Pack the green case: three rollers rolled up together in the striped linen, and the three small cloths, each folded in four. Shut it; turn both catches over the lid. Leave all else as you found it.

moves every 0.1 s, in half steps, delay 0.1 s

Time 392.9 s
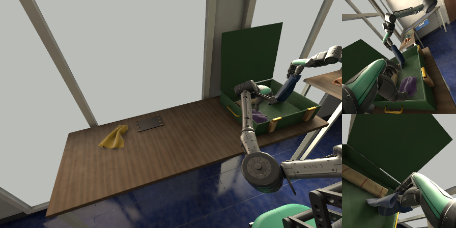C539 R664622471492598519466479592000t514540624i522550626m504549626r488547622l473549610e748602397 L602623413527594521425534443065t515494624i521413625m504413625r488413622l472410609e557607312

R508514482502500501500
R505514482502500501500
R506514481
R506512481502502501500
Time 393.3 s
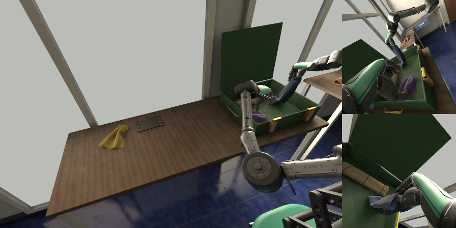C539 R666625467492597521467477592000t514540624i522550626m504549626r488547622l473549610e752605395 L602623413527594521425534443065t515494624i521413625m504413625r488413622l472410609e557607312

R506512481
R505512482
R506510485
R504508489501500498500
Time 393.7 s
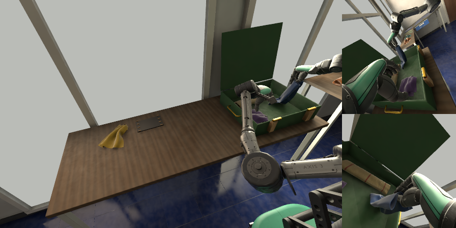C539 R667628463492597522468477592000t514540624i522550626m504549626r488547622l473549610e754606393 L602623413527594521425534443065t515494624i521413625m504413625r488413622l472410609e557607312

R502506492
hold
hold
hold
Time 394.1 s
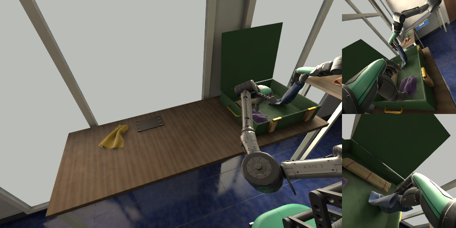C539 R667629462492597523468476592000t514540624i522550626m504549626r488547622l473549610e755607392 L602623413527594521425534443065t515494624i521413625m504413625r488413622l472410609e557607312

hold
hold
R500498500502500501500
hold
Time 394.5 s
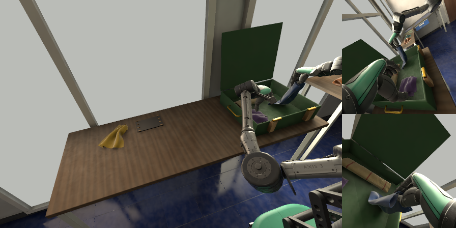C539 R667629462492597522468476592000t514540624i522550626m504549626r488547622l473549610e755607393 L602623413527594521425534443065t515494624i521413625m504413625r488413622l472410609e557607312

hold
R501500498
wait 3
R502502497
R502506492
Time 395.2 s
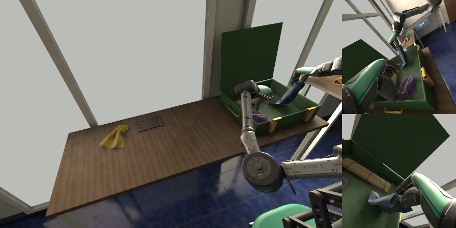C539 R667629462492597523468476591000t514540624i522550626m504549626r488547622l473549609e755607392 L602623413527594521425534443065t515494624i521413625m504413625r488413622l472410609e557607312

R504510489
R504514484
R505516482
R505516482
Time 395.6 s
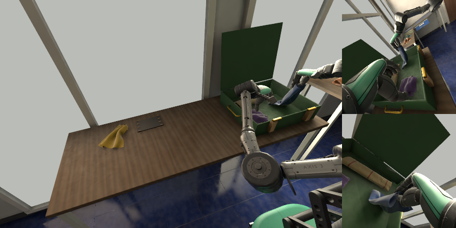C539 R668632459492597523468475591000t514540624i522550626m504549626r488547622l473549610e757608391 L602623413527594521425534443065t515494624i521413625m504413625r488413622l472410609e557607312

R505516482
R505514482
R505516482
R505516482
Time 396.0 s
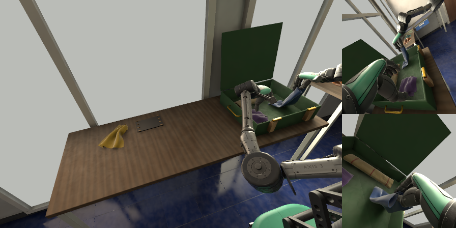C539 R669634456492597523468475591000t514540624i522550626m504549626r488547622l473549609e759609389 L602623413527594521425534443065t515494624i521413625m504413625r488413622l472410609e557607312

R505516482
R505516482498500499500
R506516485
R506516485
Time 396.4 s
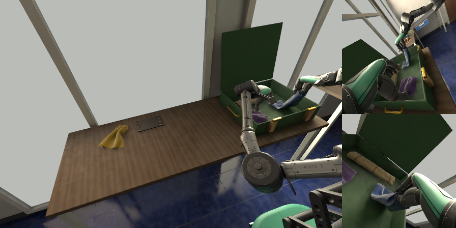C539 R670638452492597523468476592000t514540624i522550626m504549626r488547622l473549610e761610387 L602623413527594521425534443065t515494624i521413625m504413625r488413622l472410609e557607312

R504518484498500499500e510498494
R504518484
R505516487498500499500
R506518485
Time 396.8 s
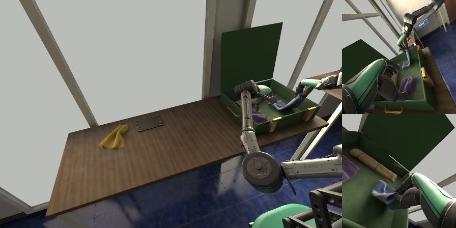C539 R672642449493597522468477592000t514540624i522550626m504549626r488547622l473549610e763610385 L602623413527594521425534443065t515494624i521413625m504413625r488413622l472410609e557607312

R506518485497500501500
R504518484
R503516486498500499500
R504514489498500499500
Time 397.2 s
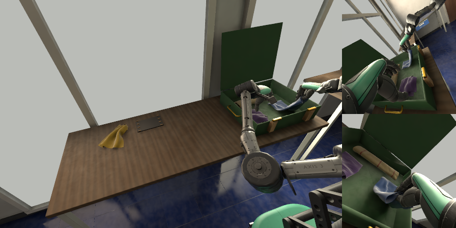C539 R672645446492598520468478592000t514540624i522550626m504549626r488547622l473549610e765611384 L602623413527594521425534443065t515494624i521413625m504413625r488413622l472410609e557607312

R502510492
R503506495
R502502497
hold
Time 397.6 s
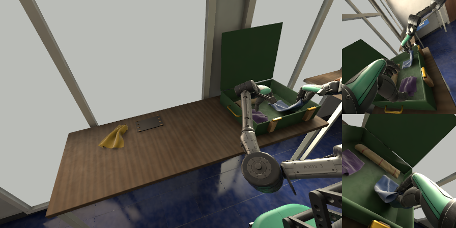C539 R673647445493598520468479592000t514540624i522550626m504549626r488547622l473549610e766611383 L602623413527594521425534443065t515494624i521413625m504413625r488413622l472410609e557607312

hold
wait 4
R497500505498500499500
R497500510497500498500
R493502517495500497500
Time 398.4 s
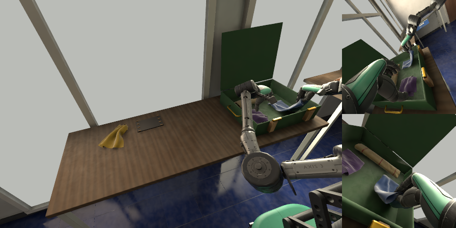C539 R673647446493598519468480592000t514540624i522550626m504549626r488547622l473549610e765611384 L602623413527594521425534443065t515494624i521413625m504413625r488413622l472410609e557607312

R493504521492500498500
R492504523492500498500
R493502524492500498500
R493504524492500498500
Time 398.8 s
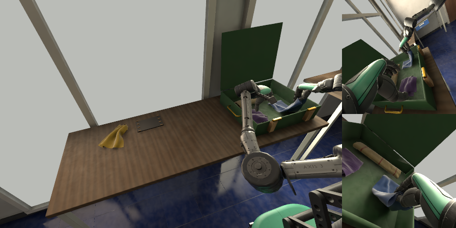C539 R672648449495599514467485593000t514540624i522550626m504549626r488547622l473549610e762611386 L602623413527594521425534443065t515494624i521413625m504413625r488413622l472410609e557607312

R493504524492500498500
R492506523490500497500
R492506523490500497500
R492508523492500498500
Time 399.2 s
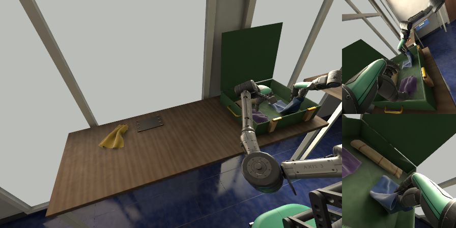C539 R670649454497600507467493594000t514540624i522550626m504549626r488547622l473549610e756611389 L602623413527594521425534443065t515494624i521413625m504413625r488413622l472410609e557607312

R494510522492500498500
R493510521493500496500
R494510519492500498500
R492512518492500498500
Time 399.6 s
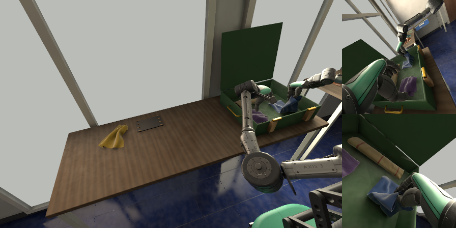C539 R668652458499600501467499594000t514540624i522550626m504549626r488547622l473549610e751611392 L602623413527594521425534443065t515494624i521413625m504413625r488413622l472410609e557607312

R494514519492500498500
R494516519493500496500
R495516518492500498500
R496512516492500498500
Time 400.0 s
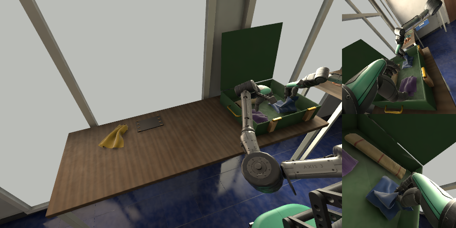C539 R667655462501600495467505594000t514540624i522550626m504549626r488547622l473549610e746611393 L602623413527594521425534443065t515494624i521413625m504413625r488413622l472410609e557607312

R495512513
R497510510497502498500
R498506508
R500502504498500499500
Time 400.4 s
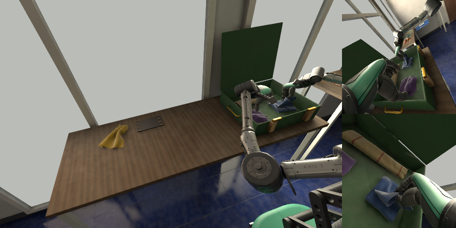C539 R666657464502600492468508594000t514540624i522550626m504549626r488547622l473549610e743611395 L602623413527594521425534443065t515494624i521413625m504413625r488413622l472410609e557607312

hold
hold
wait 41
R500496496
R501490491502500501500
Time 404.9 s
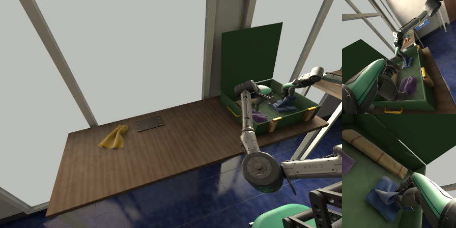C539 R667657465503600492467509594000t514540624i522550626m504549626r488547622l473549610e742611395 L602623413527594521425534443065t515494624i521413625m504413625r488413622l472410609e557607312

R503486486504500500500
R505482482506500501500e525496496
R505480480506500501500
R505480480505500503500
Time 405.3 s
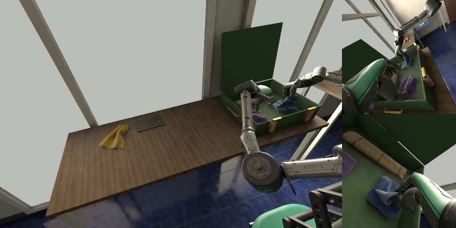C539 R667654462502600495467505594000t514540624i522550626m504549626r488547622l473549610e747610394 L602623413527594521425534443065t515494624i521413625m504413625r488413622l472410609e557607312

R503482479505500503500
R506484478506500501500
R505484475506500501500
R507486476505500503500
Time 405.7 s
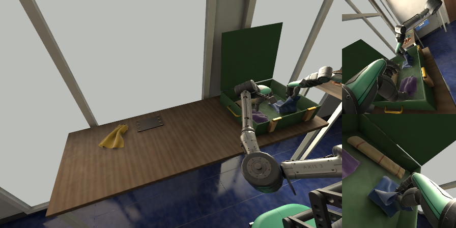C539 R668651458500600500467501594000t514540624i522550626m504549626r488547622l473549610e751610392 L602623413527594521425534443065t515494624i521413625m504413625r488413622l472410609e557607312

R505490475505502503500
R506492473508502502500
R504492472508502502500
R506494473506502501500
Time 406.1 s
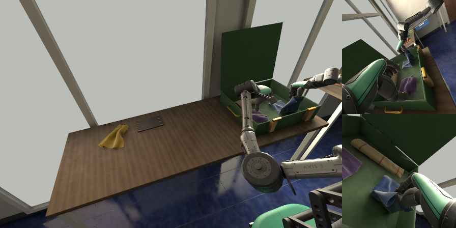C539 R669649453499600504468496595000t514540624i522550626m504549626r488547622l473549610e754611390 L602623413527594521425534443065t515494624i521413625m504413625r488413622l472410609e557607312

R506498473506502501500
R506502473505504503500
R506506473503506502500
R505508475502506501500
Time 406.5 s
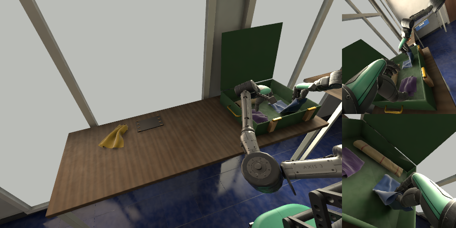C539 R670648447497600509471491595000t514540624i522550626m504549626r488547622l473549609e759612387 L602623413527594521425534443065t515494624i521413625m504413625r488413622l472410609e557607312

R503516479501506498500
R502520485498506499500
R500522488497506498500
R500520493497506498500
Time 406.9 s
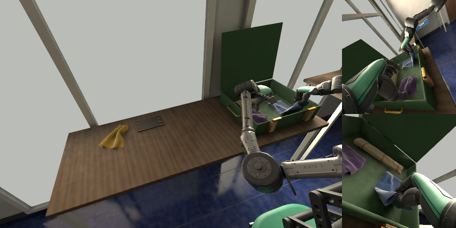C539 R671651444497600509474490596000t514540624i522550626m504549626r488547622l473549609e759613386 L602623413527594521425534443065t515494624i521413625m504413625r488413622l472410609e557607312

R498516496497504498500
R498510499
hold
hold
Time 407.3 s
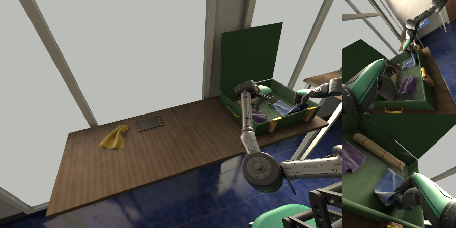C539 R670655443499600507477493597000t514540624i522550626m504549626r488547622l473549610e758615386 L602623413527594521425534443065t515494624i521413625m504413625r488413622l472410609e557607312

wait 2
R498498503497500501500
R497498510e495492509
R493496517496498500500
R493496521494498499500
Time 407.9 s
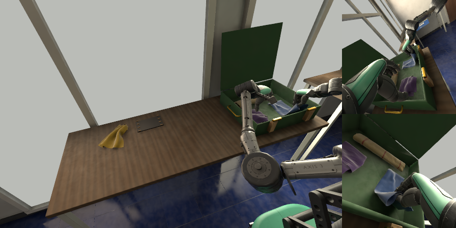C539 R670654444498600506477494597000t514540624i522550626m504549626r488547622l473549609e757614387 L602623413527594521425534443065t515494624i521413625m504413625r488413622l472410609e557607312

R489496524494496499500
R489498524494496499500
R491498525494498499500
R492500523494498499500
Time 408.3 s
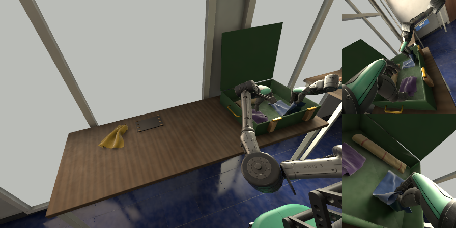C539 R668654449500600501474499597000t514540624i522550626m504549626r488547622l473549609e753613390 L602623413527594521425534443065t515494624i521413625m504413625r488413622l472410609e557607312

R492502523494498499500
R493502524494498499500
R493502524494498499500
R493506524492498498500
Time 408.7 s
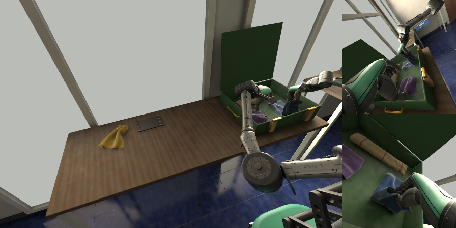C539 R667654453501600496473504596000t514540624i522550626m504549626r488547622l473549610e748612392 L602623413527594521425534443065t515494624i521413625m504413625r488413622l472410609e557607312

R492508523492498498500
R492508523495500497500
R493508521495500497500
R493510521494500499500
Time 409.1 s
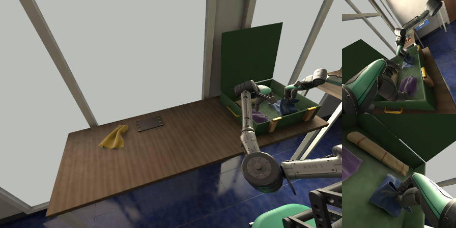C539 R665656458503600491472509596000t514540624i522550626m504549626r488547622l473549609e743612394 L602623413527594521425534443065t515494624i521413625m504413625r488413622l472410609e557607312

R494512519494500499500
R495512520496500500500
R494510519497500498500
R495510518497500498500
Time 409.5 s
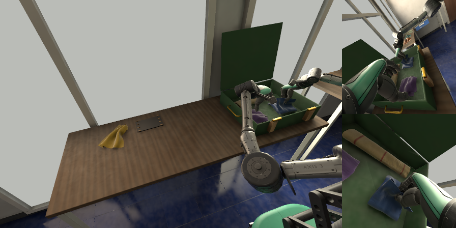C539 R664658461503599487472513595000t514540624i522550626m504549626r488547622l473549610e740611395 L602623413527594521425534443065t515494624i521413625m504413625r488413622l472410609e557607312

R496508511
R498506508498500499500
hold
hold
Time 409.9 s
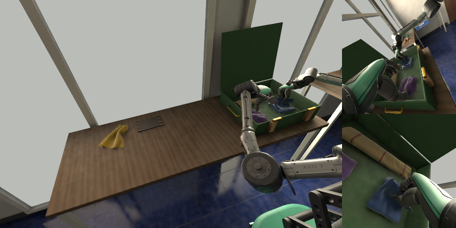C539 R663660464505599485472516595000t514540624i522550626m504549626r488547622l473549610e736611396 L602623413527594521425534443065t515494624i521413625m504413625r488413622l472410609e557607312

hold
hold
R501500503500498500500
R500502504497496501500
R497506505494494499500
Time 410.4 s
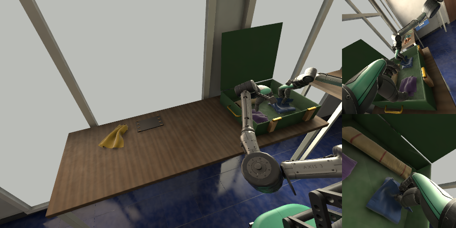C539 R663660465505599485471516594000t514540624i522550626m504549626r488547622l473549609e735610396 L602623413527594521425534443065t515494624i521413625m504413625r488413622l472410609e557607312

R496508507494492499500
R495510509495490497500
R493510508494490499500
R494508506495492497500
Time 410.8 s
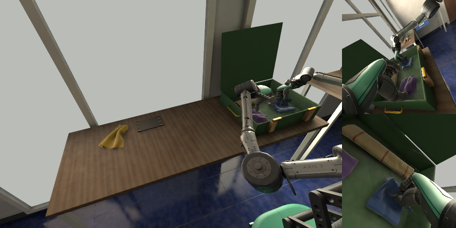C539 R662662466507598480466521592000t514540624i522550626m504549626r488547622l473549610e732609397 L602623413527594521425534443065t515494624i521413625m504413625r488413622l472410609e557607312

R497506505495492497500
R498504503497494498500
R500504504497496501500
hold
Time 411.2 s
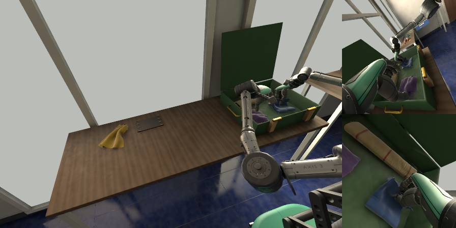C539 R662664467509597478462524589000t514540624i522550626m504549626r488547622l473549609e729609398 L602623413527594521425534443065t515494624i521413625m504413625r488413622l472410609e557607312

hold
hold
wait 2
Rt504524489i498487494m501494496r499503500l499502500
R500498500t502504497i499504500m500510500r499511501l497513502
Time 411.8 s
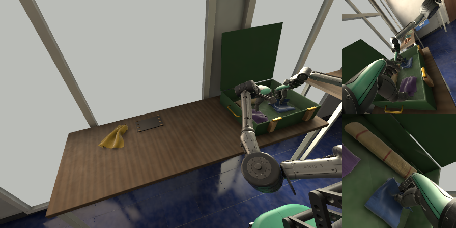C539 R662664467509597478462524589000t514540624i522550626m504549626r488547622l473549609e729608398 L602623413527594521425534443065t515494624i521413625m504413625r488413622l472410609e557607312

Rt501480501i500524501m500525500r498528501l498527501
R500496500t501471501i500528500m500526500r499529501l500528500
R499496502502500501500t500472501i500523499m500518499r501518499
Rt500486500i500512499m500511499r502510498l502510498
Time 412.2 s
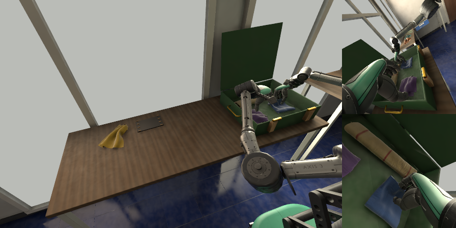C539 R662663467509597478462524589039t515520625i521575626m504574626r486576623l471577611e729608398 L602623413527594521425534443065t515494624i521413625m504413625r488413622l472410609e557607312

R500498500i500504499
R500496500t500499500l501503499
R500496500503500499500
hold
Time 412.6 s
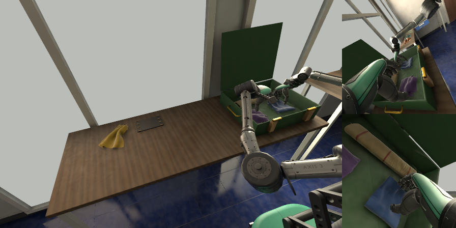C539 R661663467509597479462523589055t515511625i521581625m504581625r488582621l472584609e729608398 L602623413527594521425534443065t515494624i521413625m504413625r488413622l472410609e557607312

R500498500
hold
R499496502502500501500
hold
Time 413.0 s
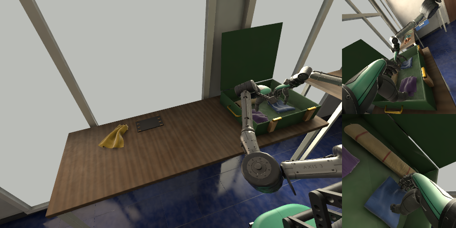C539 R661662468509598480462522590055t515511624i521581625m504582625r488582621l473584609e730608398 L602623413527594521425534443065t515494624i521413625m504413625r488413622l472410609e557607312

hold
R500498500
hold
hold
R500498500
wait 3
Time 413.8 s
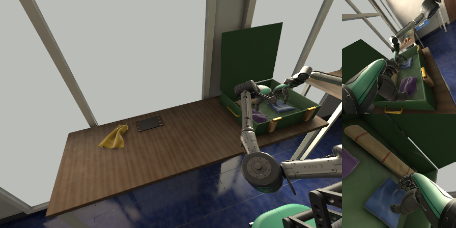C539 R661662468509598481462521590055t515511624i521581625m504582625r488582621l473584609e730608398 L602623413527594521425534443065t515494624i521413625m504413625r488413622l472410609e557607312

R499490502503500502500t500495500i500505500m500505500r500505500l500505500
R499478502505500503500t500490500i500511500m500511500r500511500l500509499
R498464499509500505500
R499454495511500504500l500504499e529490503
R499450486511500504500
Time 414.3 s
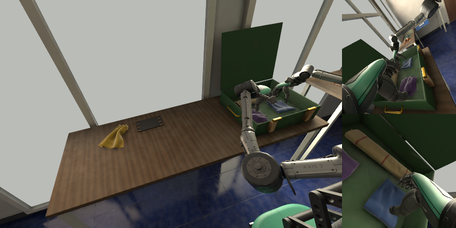C539 R661658468507598484461517591072t515503625i521591625m504591626r488592621l472593608e732608398 L602623413527594521425534443065t515494624i521413625m504413625r488413622l472410609e557607312

R499450481510500503500
R500454477507500504500
R498454476507500504500
R497456473508500502500
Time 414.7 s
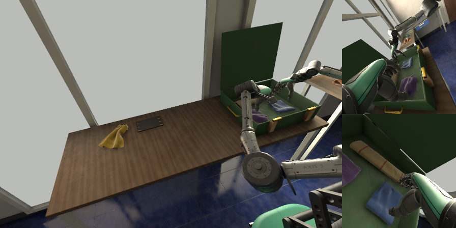C539 R660647464503600492461509592076t515501624i521592625m504592625r488593621l472593608e739607398 L602623413527594521425534443065t515494624i521413625m504413625r488413622l472410609e557607312

R496456470510498503500
R498462464507500504500
R498468460505500503500
R497472457505500503500
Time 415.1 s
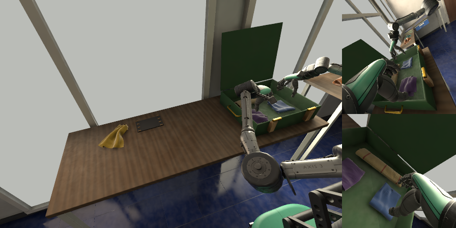C539 R660640459501600498461503592076t515501624i521592625m504592625r488593621l472593608e743606397 L602623413527594521425534443065t515494624i521413625m504413625r488413622l472410609e557607312

R495474456505500503500
R496476454503500502500
R496476454504500500500
R497478457504500500500
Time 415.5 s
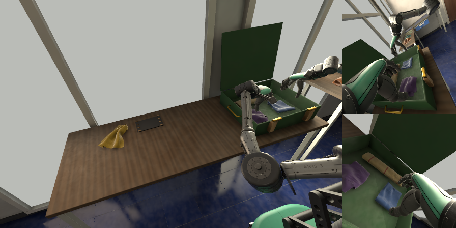C539 R659634449499600502461498592076t515501624i521592625m504592625r488593621l472593608e747607395 L602623413527594521425534443065t515494624i521413625m504413625r488413622l472410609e557607312

R498482464503500502500
R497486473
R498490480502498501500
R499494490
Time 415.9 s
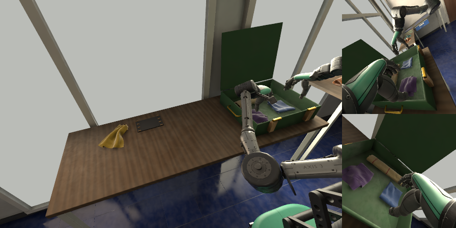C539 R658631443498600504461495592076t515501624i521592625m504592625r488593621l472593608e748608395 L602623413527594521425534443065t515494624i521413625m504413625r488413622l472410609e557607312

R500498496
hold
hold
R488502500500502500500t500505500i500494500m500495500r500494500l500496501 L490500497
R474504501 L478502494
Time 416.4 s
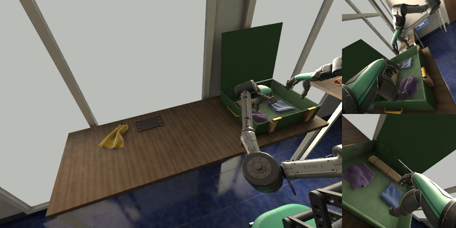C539 R658630442498600505461495592073t515502624i521591625m504591625r488592621l472592608e748608395 L602623413527594521425534443065t515494624i521413625m504413625r488413622l472410609e557607312

R458506501t500502500i500499500m501500500 L462506490500502500500
R448506502502502501500t500507500i500496500m500498500e456498512 L451508486501502498500
R442508501t500501500i500499500 L444508484501502498500
R442508501t500504500i500496500m500498500 L446508485501502498500
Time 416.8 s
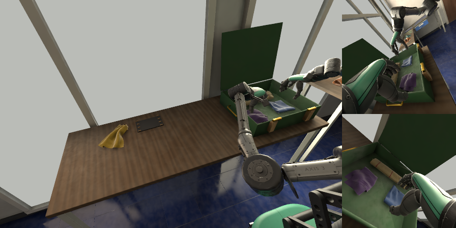C539 R648632442497600505462494592063t515509625i521586625m504588625r488587621l473586610e739608397 L593624411528594521425535444065t515494624i521413625m504413625r488413622l472410609e556606308

R442508501503502499500t500498500i500501500l499504499 L449508485500504500500
R442508501504502500500 L447510484
R442508501503502502500 L446508485500502500500
R442510501 L446508485501502498500
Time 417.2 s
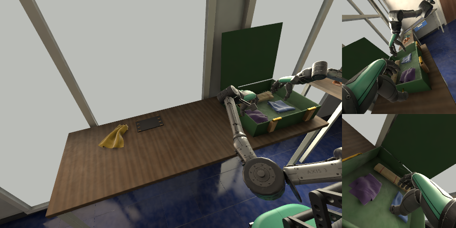C539 R636634443498600507463493593064t515507625i521586625m504587625r488587621l472589609e728608398 L582626408529593521424536445065t515494624i521413625m504413625r488413622l472410609e555605306

R444514500502502501500 L446508485
R446522497502504501500 L447508484500504500500
R452532495502504501500 L446508485
R456538496502504501500 L448508486500502500500
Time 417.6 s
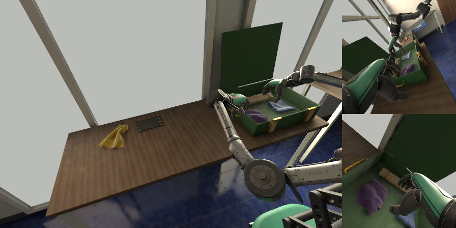C539 R625638443497600508465492593065t515507625i521586625m504587625r488587621l472590609e718609397 L571627405530593521423537447065t515494624i521413625m504413625r488413622l472410609e555605305

R464544495502504501500 L448508486500502500500
R467546493502504501500 L449508485
R470544492500504500500e473506491 L453506485500502500500
R473536494500504500500 L459506488500502500500e496492507
